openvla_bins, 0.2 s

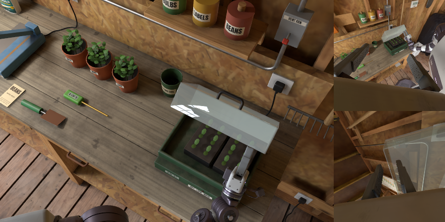R 263 110 1043, 34 -93 -16, 33 -4 94, 35. L -468 38 699, 83 -16 53, 34 90 -26, 104. Camera 1237, -1 -52 -85

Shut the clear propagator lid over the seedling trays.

122 141 125 123 125 128 164 128 128 128 128 128 128 255
